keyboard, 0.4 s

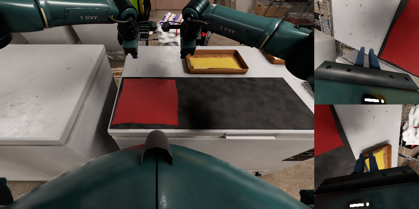R 114 330 539, 1 90 43, 0 -43 90, 14. L -97 329 540, -1 90 43, 1 43 -90, 14. Base. Head 0 52. Camera 1287, 0 79 61, 100 0 0

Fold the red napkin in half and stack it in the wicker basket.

R> a5 f2 s17 k2 z22 L> a5 f2 s17 k3 z22
